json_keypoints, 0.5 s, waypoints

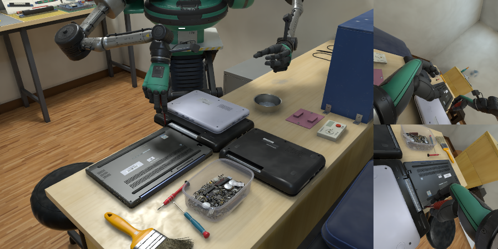R 436 -121 90, -14 1 -99, 95 -27 -14, 9, tips 15 33 124, 24 58 126, 5 56 125, -10 43 56, -22 42 51. L 363 211 207, 37 -93 -2, -93 -36 -3, 42, tips 15 -18 124, 23 -75 126, 6 -75 125, -10 -40 66, -21 -39 60. Base. Camera 1373 -137 584, -85 8 -51, 11 99 -2
{"right": {"points": [452.7, -121.9, 208.8, 421.7, -117.2, 92.0, 449.5, -125.2, 88.0], "thumb": [15.5, 33.1, 124.1], "index": [23.7, 58.3, 125.5], "middle": [5.4, 56.3, 124.9], "ring": [-9.8, 43.5, 55.8], "little": [-21.6, 42.3, 50.5]}, "left": {"points": [318.7, 323.0, 209.4, 333.8, 200.1, 205.9, 391.3, 222.6, 208.0], "thumb": [14.5, -18.1, 124.5], "index": [23.2, -74.8, 125.6], "middle": [5.9, -74.9, 125.4], "ring": [-10.2, -40.4, 66.1], "little": [-21.4, -38.8, 59.6]}, "base": [0.0, 0.0, 0.000]}

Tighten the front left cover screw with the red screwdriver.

{"right": {"points": [453.0, -114.1, 215.9, 426.1, -121.4, 98.8, 446.3, -119.5, 95.8], "thumb": [17.7, 49.1, 118.4], "index": [21.6, 49.1, 122.5], "middle": [5.5, 52.4, 123.7], "ring": [-9.9, 43.6, 55.7], "little": [-21.2, 42.4, 50.5]}, "left": {"points": [319.4, 322.9, 209.2, 334.3, 200.0, 205.7, 392.1, 222.6, 207.7], "thumb": [14.6, -18.2, 124.5], "index": [23.2, -74.9, 125.5], "middle": [5.9, -75.0, 125.4], "ring": [-10.2, -40.5, 65.6], "little": [-21.1, -38.8, 59.6]}}
